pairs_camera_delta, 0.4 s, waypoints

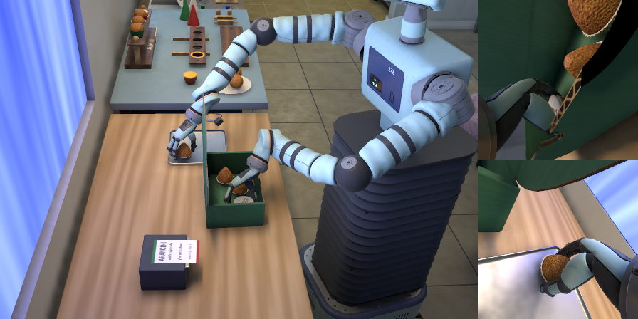R -184 -23 1636, -4 80 60, -82 32 -48, 53, tips 13 6 105, 17 73 106, 4 70 105. L 9 136 1423, 10 99 13, 96 -13 23, 57, tips 12 -1 105, 18 -71 106, 3 -71 105. Base. Camera 989, 4 -80 -60

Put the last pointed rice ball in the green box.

R: position x=+0 y=+0 z=+0 rotation rx=+0.0 ry=+0.1 rz=+0.0 grip=-3 thumb thumb_x=+0 thumb_y=+0 thumb_z=+0 index index_x=+0 index_y=-6 index_z=+0 middle middle_x=-1 middle_y=-1 middle_z=+0 | L: position x=+0 y=+0 z=+0 grip=+11 thumb thumb_x=+0 thumb_y=+3 thumb_z=+0 index index_x=+0 index_y=-8 index_z=+0 middle middle_x=+0 middle_y=-8 middle_z=+0 | base forward=+0 left=+0 turn_left=+0.0
